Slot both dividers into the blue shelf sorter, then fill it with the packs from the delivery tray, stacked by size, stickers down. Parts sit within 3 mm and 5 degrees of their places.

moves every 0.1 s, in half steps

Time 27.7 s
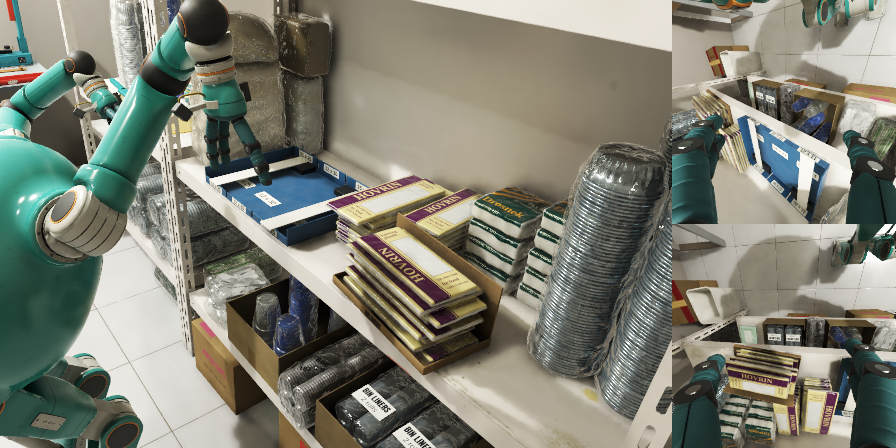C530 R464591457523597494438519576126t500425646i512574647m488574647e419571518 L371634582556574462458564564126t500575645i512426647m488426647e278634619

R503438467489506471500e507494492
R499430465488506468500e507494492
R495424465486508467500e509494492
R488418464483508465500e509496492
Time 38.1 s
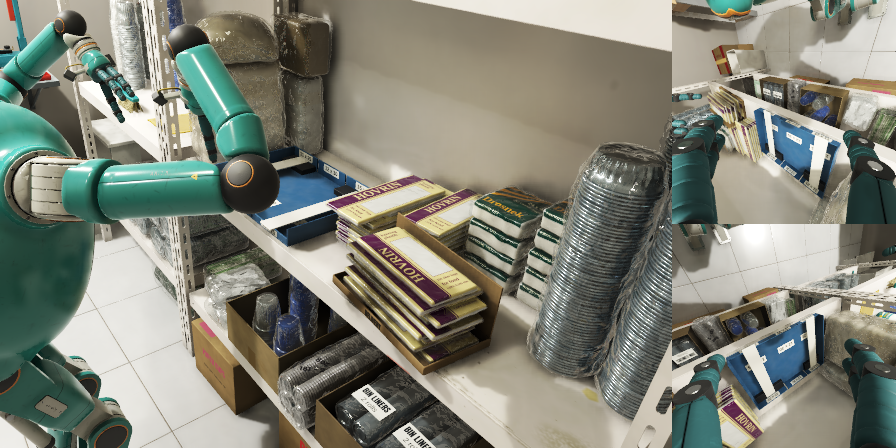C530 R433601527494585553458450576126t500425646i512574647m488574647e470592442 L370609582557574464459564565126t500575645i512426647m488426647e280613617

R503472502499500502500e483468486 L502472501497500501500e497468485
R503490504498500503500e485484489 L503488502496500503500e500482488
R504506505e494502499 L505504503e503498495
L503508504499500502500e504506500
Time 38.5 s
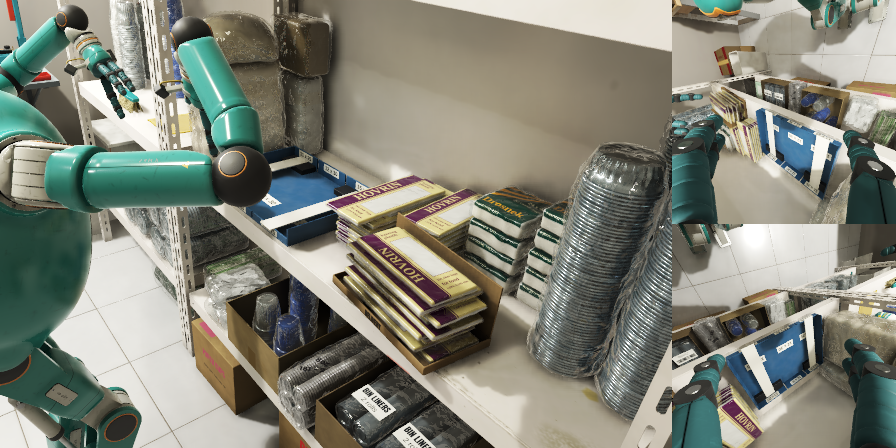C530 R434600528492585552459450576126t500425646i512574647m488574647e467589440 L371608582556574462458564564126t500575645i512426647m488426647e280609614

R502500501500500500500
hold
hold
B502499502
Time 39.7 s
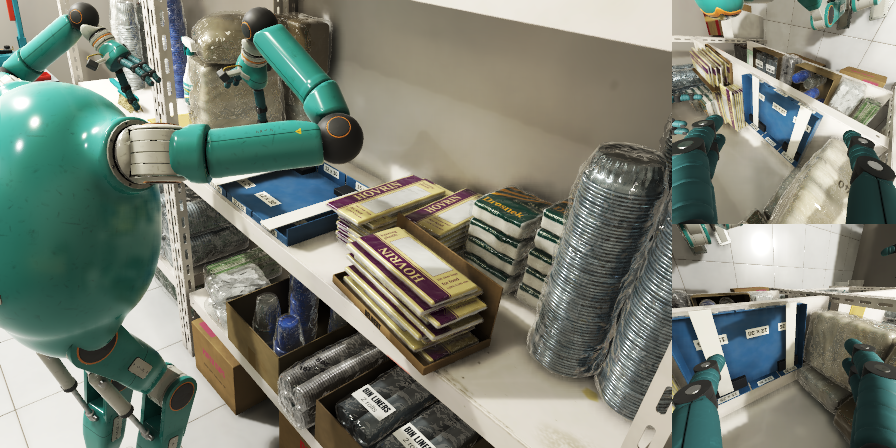C530 R452600567479585548442450564126t500425646i512574647m488574647e504589488 L377607604563574477444564552126t500575645i512426647m488426647e280610612

B514495517
hold
hold
hold
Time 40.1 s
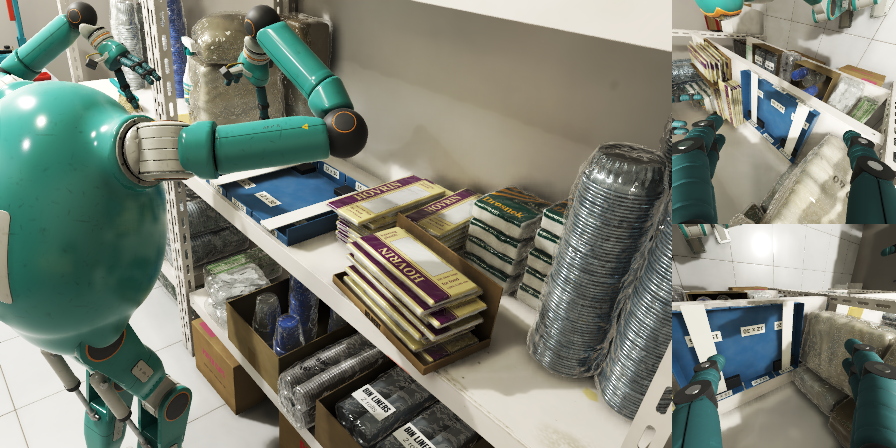C530 R451599568479585548440450563126t500425646i512574647m488574647e507589494 L376607605564574478443564551126t500575645i512426647m488426647e280610612

hold
hold
hold
hold
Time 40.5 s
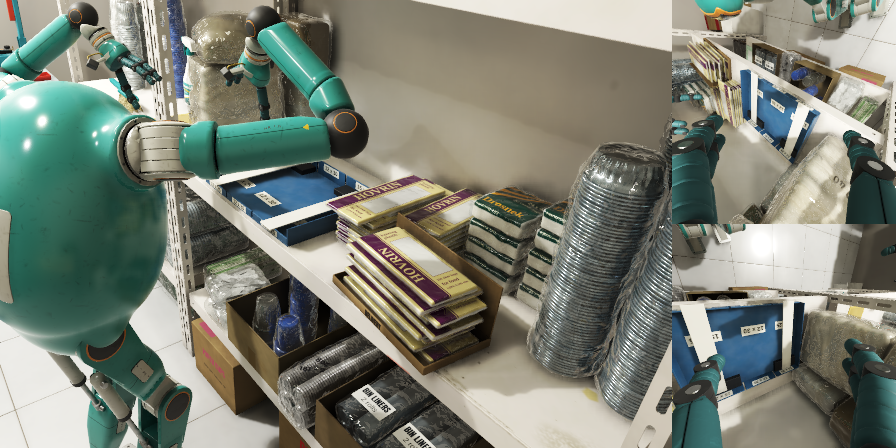C530 R452600569479585548440450563126t500425646i512574647m488574647e507589494 L376607605564574478443564551126t500575645i512426647m488426647e280610612

hold
hold
hold
E493504
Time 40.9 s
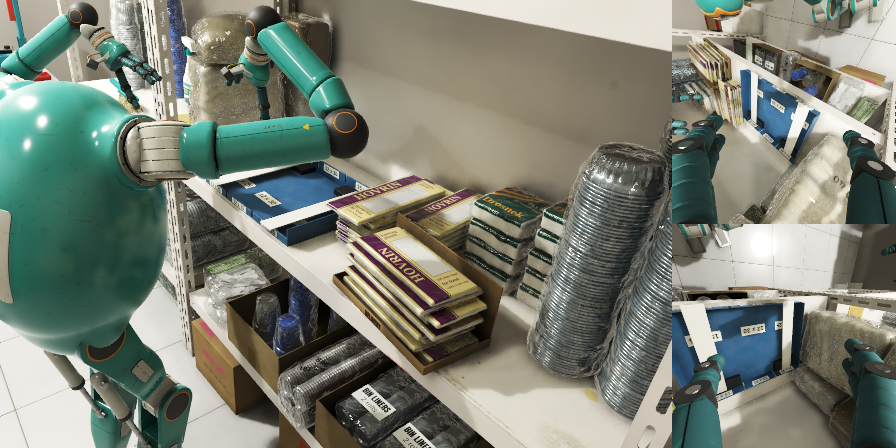C530 R452600569479585548440450563126t500425646i512574647m488574647e507589494 L377607605564574478443564551126t500575645i512426647m488426647e280610612

E480512
E472517
E476514
hold
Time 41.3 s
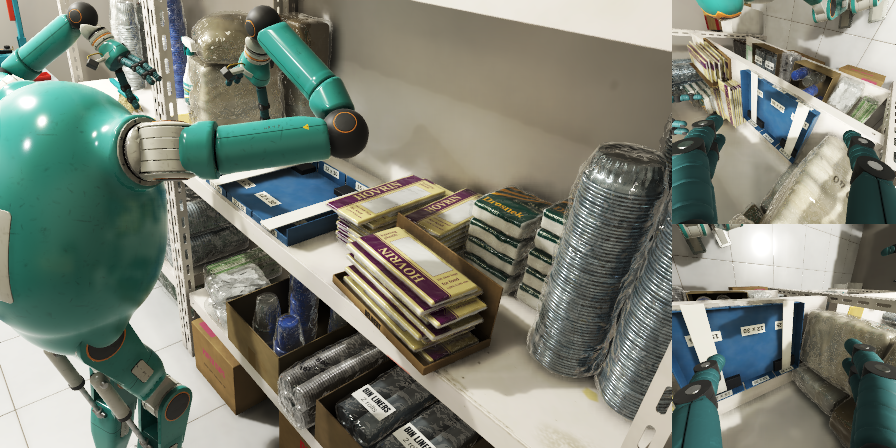C530 R452600569479585548440450563126t500425646i512574647m488574647e507589494 L377607605564574478443564551126t500575645i512426647m488426647e280610612

hold
hold
hold
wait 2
R493508502497500498500t500504500i500496500m500496500
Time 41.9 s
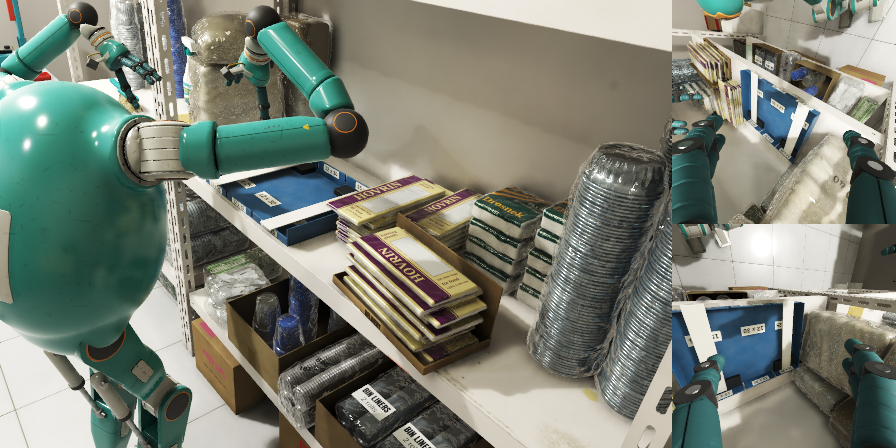C530 R452600569479585548440450563126t500425646i512574647m488574647e507589494 L376607605564574478443564551126t500575645i512426647m488426647e280610612

R486518504491500495500t500512500i500488500m500488500
R475530509485502493500
R466540511481502492500t500510499i500489499m500489499
R453556514473502489500t500507500i500489500m500489500
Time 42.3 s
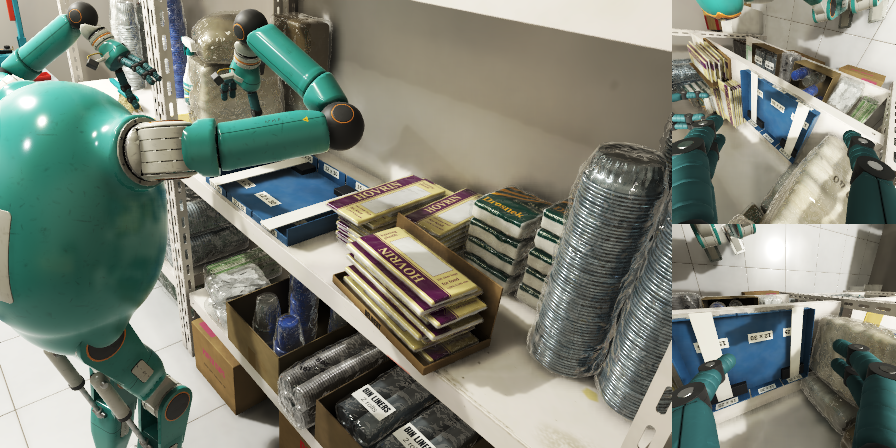C530 R446607570484591537439461569104t500438646i512559647m488559647e506589503 L377607605564574478443564551126t500575645i512426647m488426647e280610612

R447568519468502485500t500506500i500489500m500489500
R444576529467502484500t500506500i500488500m500488500
R447580537466504485500t500506500i500489500m500489500e449494600
R461578549470504486500t500507500i500490500m500490500e450496585
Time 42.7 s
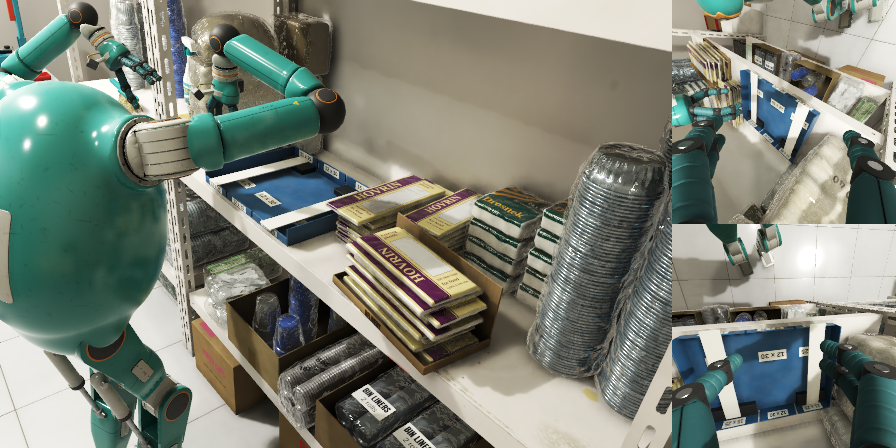C530 R435624577496599513438487577083t500446646i512546647m488546647e497589525 L376607605564574478443564551126t500575645i512426647m488426647e280610612

R477572561476502489500t500508500i500495500m500495500e450510575
R494566572483500492500t500509500i500497500m500497500
R511558583489500494500t500505500i500499500m500499500
R526552592t500505500i500492499m500492499
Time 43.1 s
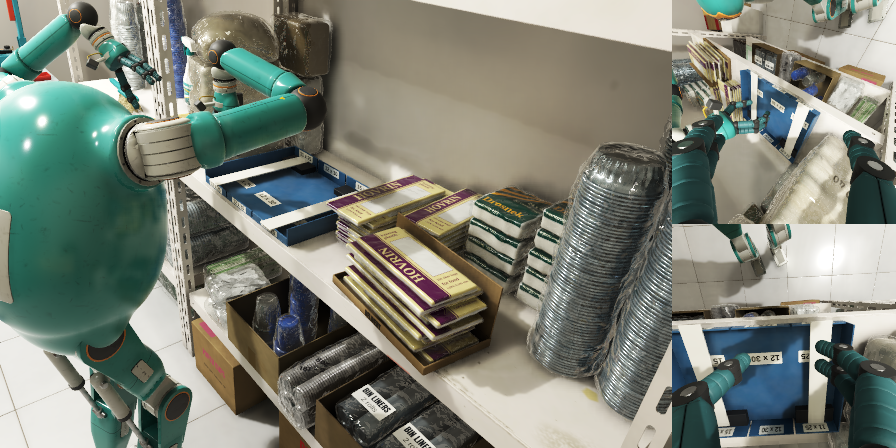C530 R435638593502600501437500578071t500454646i512542647m488542647e487592539 L376607605564574478443564551126t500575645i512426647m488426647e280610612

R534548601t500500499i500499500m500499500
R540546604t500503500
R540546604
R539542595
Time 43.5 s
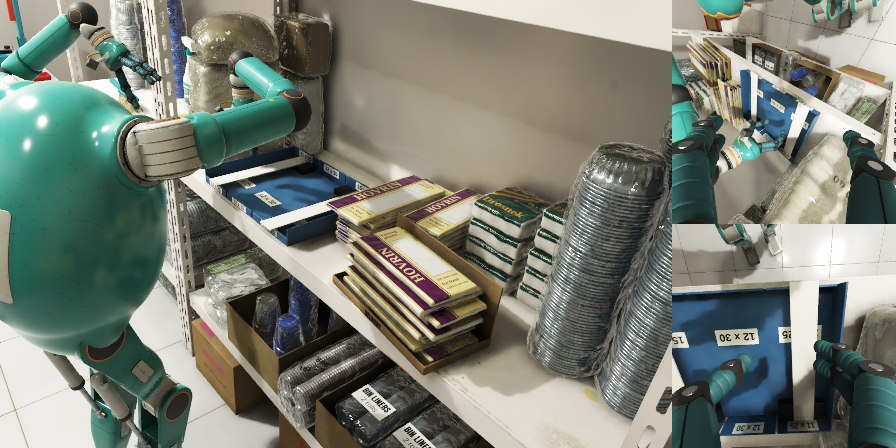C530 R444647614501600500437501578066t500457646i512540647m488540647e479597547 L377607605564574478443564551126t500575645i512426647m488426647e280610612

R534536586
R527528570
R522522556
R516516541
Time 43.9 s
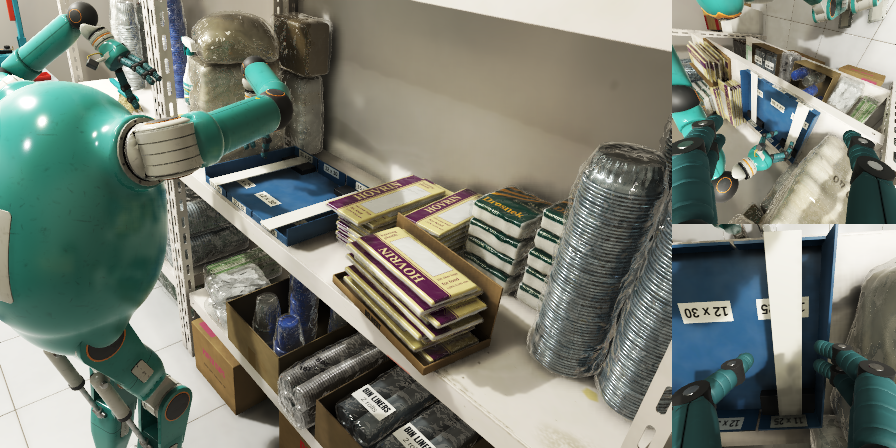C530 R449653628501600501437500578066t500458646i512541647m488541647e468599555 L376607605564574478443564551126t500575645i512426647m488426647e280610612

R512512527
R506506512500502500500
R502500504
hold
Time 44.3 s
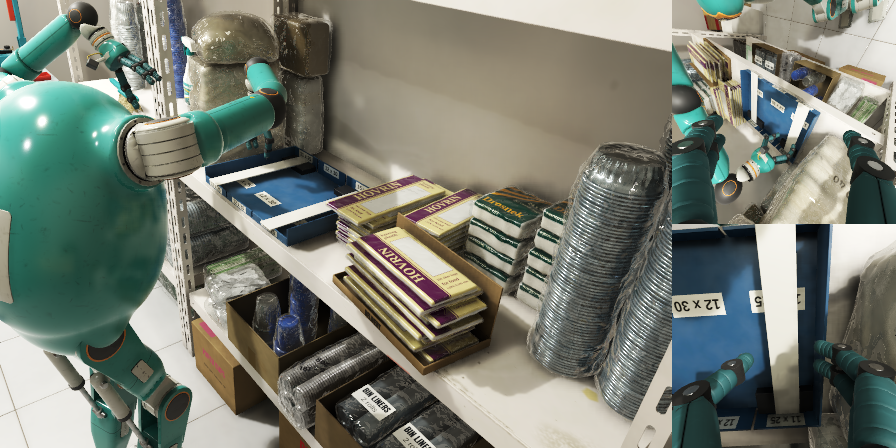C530 R450654630501600500438501579066t500458646i512541647m488541647e464600557 L376607605564574478443564551126t500575645i512426647m488426647e280610612

hold
R500508500
R500516500
R498530499
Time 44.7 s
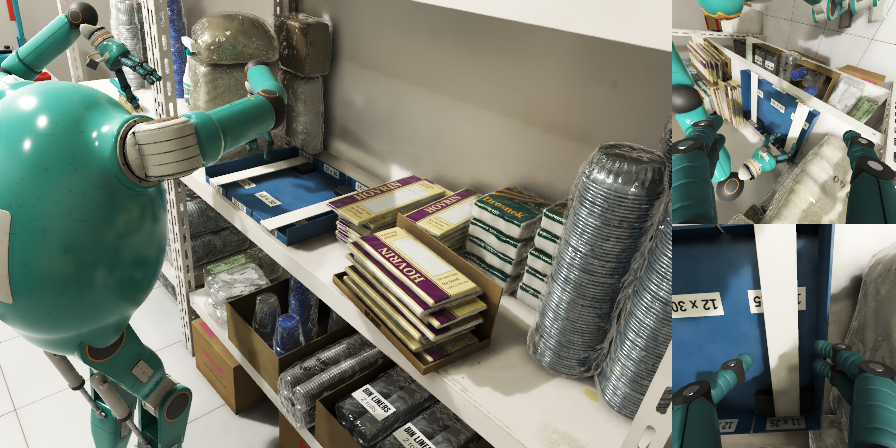C530 R450656630501600501438500578066t500458646i512541647m488541647e464600557 L376607605564574478443564551126t500575645i512426647m488426647e280610612

R498540499
R498548499503500500500e502520497
R500550500e502520497
R500544500
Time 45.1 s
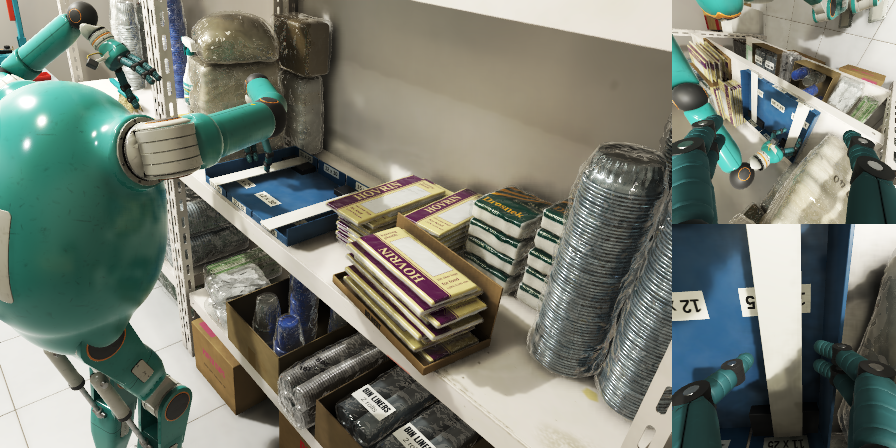C530 R450667630502600502438500578066t500458646i512540647m488540647e464605556 L376607605564574478443564551126t500575645i512426647m488426647e280610612

R500536500t500504500i500496500m500496500
R500526500t500512500i500489500m500488500
R500526500i500488500m500488500
R498510503t500512500i500488500m500488500
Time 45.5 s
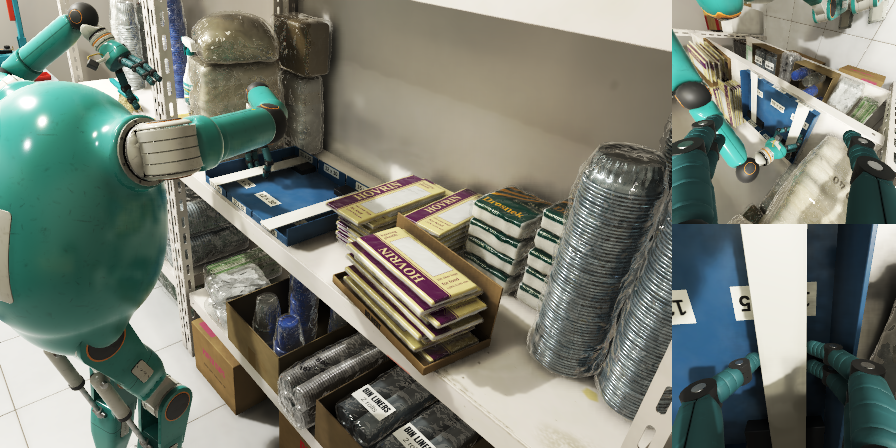C530 R450671630501600502438499578047t500467646i512530647m488531647e464608556 L377607605564574478443564551126t500575645i512426647m488426647e280610612

Rt500501500i500499500m500499500
Rt500505498i500499499m500499499
Rt500508497i500497498m500496498
Rt500508498i500495499
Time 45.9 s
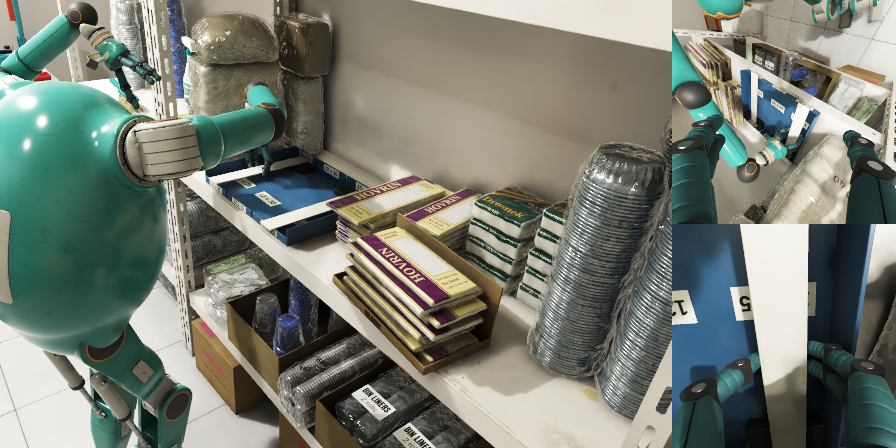C530 R450671630502600502438500578045t500468645i512531646m488531646e463608556 L376607605564574478443564551126t500575645i512426647m488426647e280610612

Rt500508499i500493499m500493499
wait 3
Rt500506499i500496499m500495499
Rt500502500i500499500m500498500
Rt500499500i500501500m500501500
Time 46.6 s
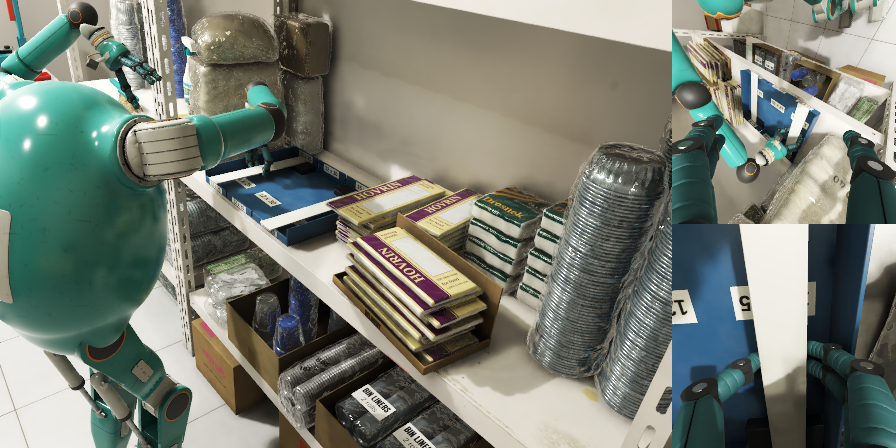C530 R450671630502600502438500578046t500467646i512531647m488531647e463608556 L376607605564574478443564551126t500575645i512426647m488426647e280610612

Rt500498500i500502500m500502500
Rt500497500i500503500m500504500
Rt500496500i500505500m500505500
Rt500494500i500509500m500508500
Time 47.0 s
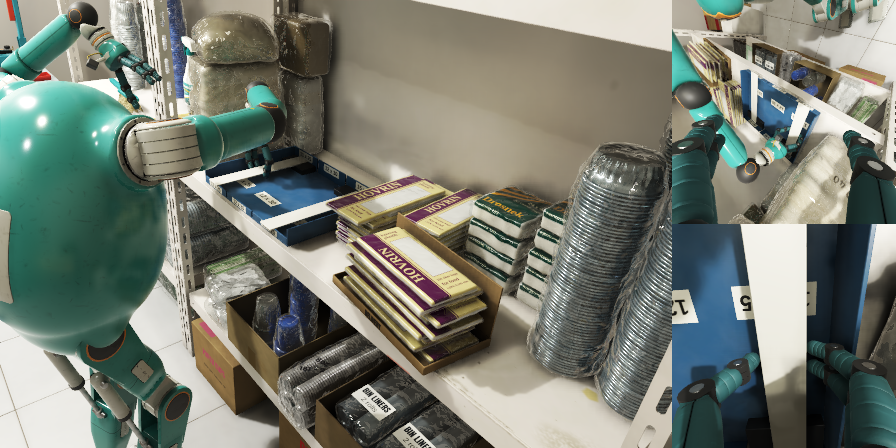C530 R450671630502600502438500578053t500464646i512533647m488533647e464608556 L377607605564574478443564551126t500575645i512426647m488426647e280610612

Ri500509500m500509500
Ri500509500m500509500
Ri500509500
Rm500507500
Ri500508499m500507499
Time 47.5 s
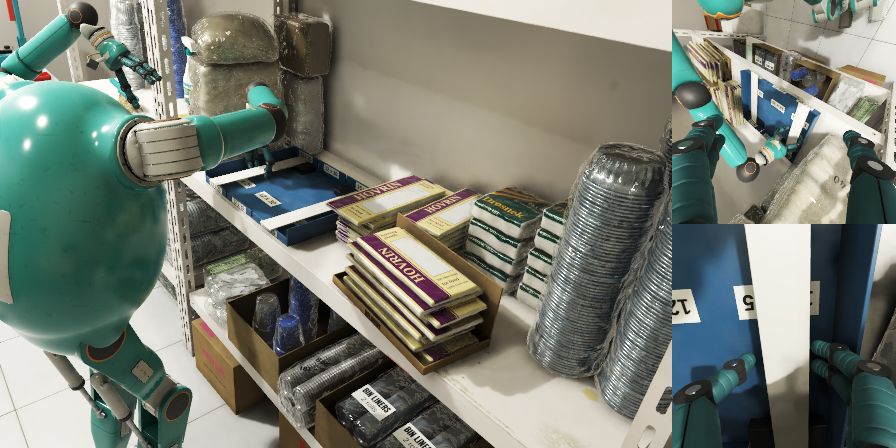C530 R451671629502600502438500578061t500460646i512538647m488538647e464608556 L377607605564574478443564551126t500575645i512426647m488426647e280610612

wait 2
Ri500508500
R493496505m500507500
Rt500504499i500500501m500499500
Rt500512499i500489500m500489500
R493496505t500512500i500488500m500488500
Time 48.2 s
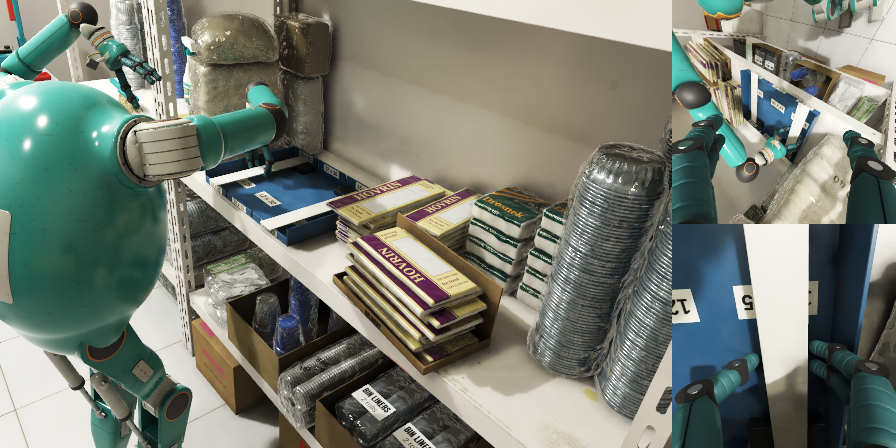C530 R450670630501600502438499578050t500466645i512533647m488533646e464608556 L377607605564574478443564551126t500575645i512426647m488426647e280610612

Rt500512500i500488500m500488500
R500498500t500501500i500500499m500501500
Rt500504498i500498499m500499499
Rt500507498i500496499m500497499
Ri500495499m500495499
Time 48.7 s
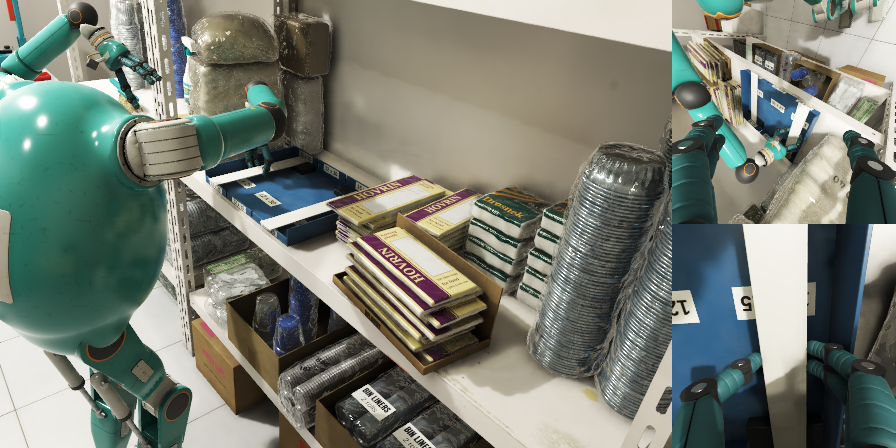C530 R450670630502600502438500578047t500468645i512532647m488532647e464607556 L377607605564574478443564551126t500575645i512426647m488426647e280610612

Rt500508499i500493499m500493499
hold
hold
Rt500508498
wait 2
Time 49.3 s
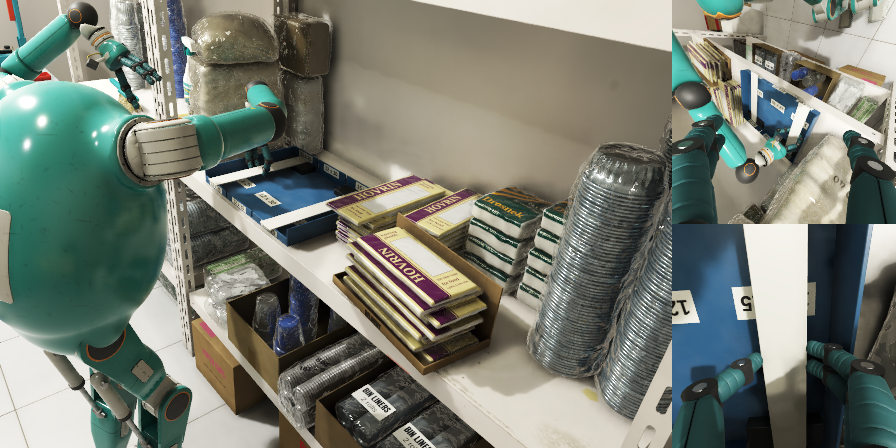C530 R450670630502600502438500578046t500469645i512531647m488531647e464607556 L376607605564574478443564551126t500575645i512426647m488426647e280610612

R500492500 Lt500492500i500509500m500509500
R500480500 Lt500488500i500512500m500512500
R501464498502498501500 Lt500489500i500511500m500511500
R502454494503498502500 Lt500491499i500511499m500511499
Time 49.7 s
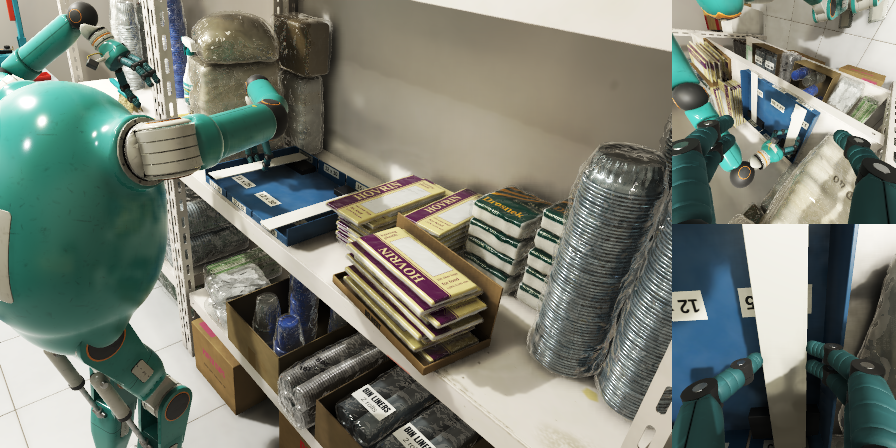C530 R450665630501600503437499578046t500469645i512531647m488531647e465605556 L376607605564574478443564551108t500563646i512438647m488438647e280610612

R509452482511500509500 L503502500t500493500i500511500m500511500
R518454468518502516500 L511504499t500494500i500511500m500511500
R527464450525502523500 L532512495500502500500t500494500i500512500m500512500
R528470438534500527500e615520390 L555520492500506500500t500493500i500512500m500512500
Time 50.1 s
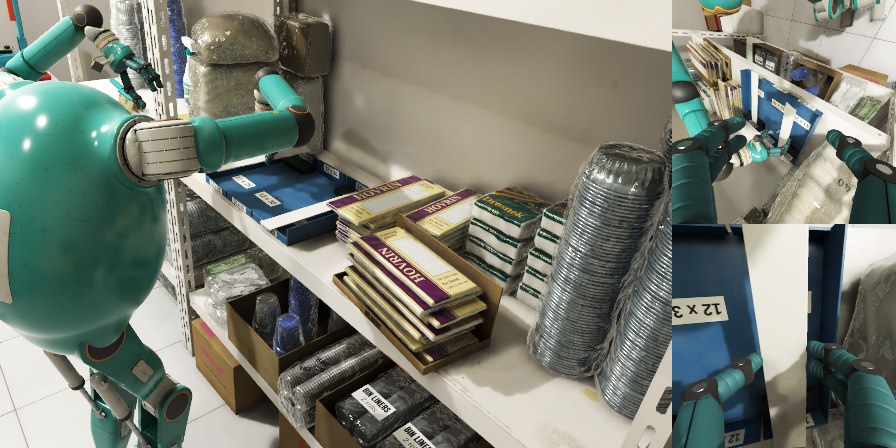C530 R453656622489598518439479577046t500469645i512531647m488531647e481605544 L381609604564574477444564552086t500555646i512452647m488452647e282610613

R532474431538500530500e608526371 L580530489500508500500t500492500i500512500m500512500
R532474431538500533500e588532363 L600536487500508500500t500492500i500512500m500512500
R532476431539500534500e572534358 L611542486500508500500t500491500i500512500m500512500
R532478431539500531500 L612544487500508500500t500491500i500512500m500512500
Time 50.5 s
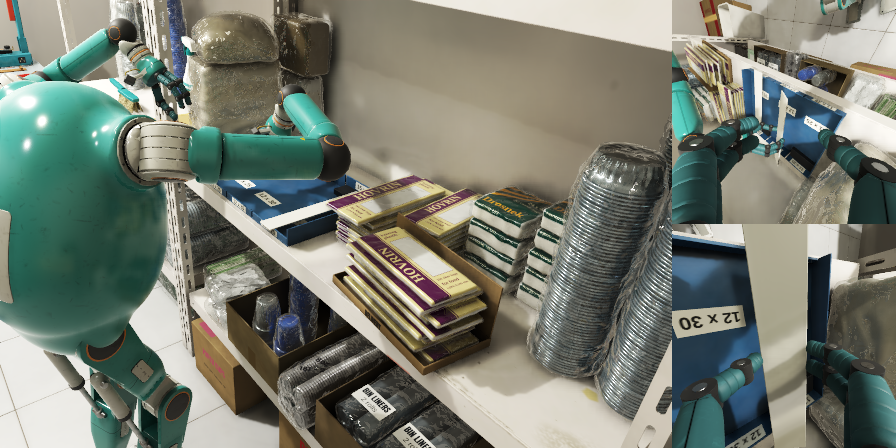C530 R460651608467583545448445565046t500469645i512531647m488531647e501611515 L402617602562574473447564555062t500545646i512466647m488466647e301614621

R528480436534500527500 L612542487500508500500t500491500i500512500m500512500
R525480443531500525500 L614542486501508498500t500489500i500505500m500505500
R520488459523498519500 L612546484501508498500t500488500i500505500m500505500
R513492474516498512500 L608550483500508500500t500488500i500504500m500504500
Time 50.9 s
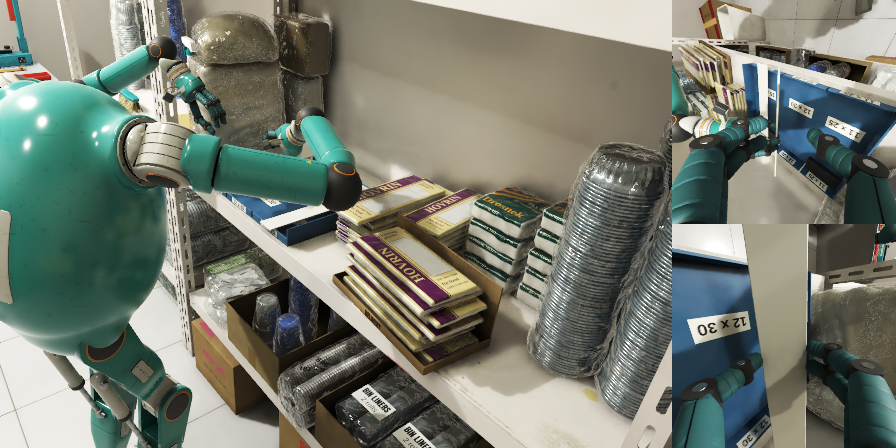C530 R464647598455566560458425551046t500468645i512531647m488531647e506616491 L427627598560574469451564559040t500532646i512475647m488475647e324619624

R506496489507500508500 L595550483500506500500t500494500i500501500m500501500
L578550483501504498500t500492498i500509498m500509498
L554542484t500496500i500501500m500501500
L530530488t500492498i500506499m500506499
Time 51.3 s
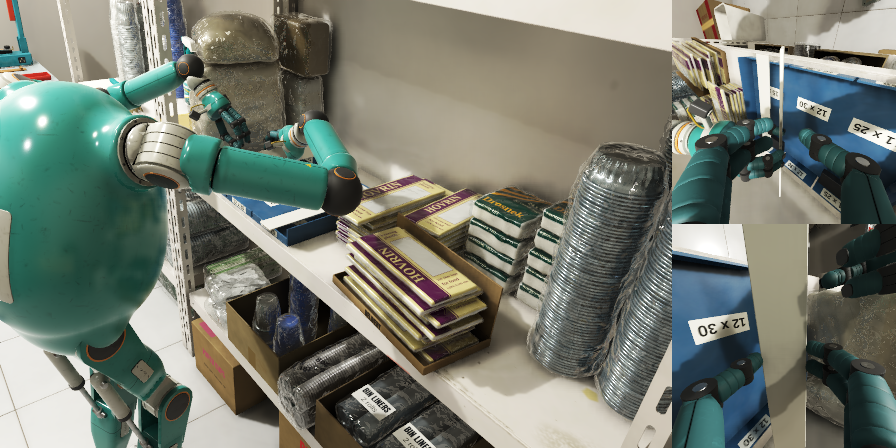C530 R464647597454564561460423550046t500468645i512531647m488531647e506617488 L441637595559574468452564560027t500524645i512480646m488480646e339624622

L512514494498500499500t500483494i500512496m500512496
Lt500499500i500498500m500498500
L500500500500500500500
hold
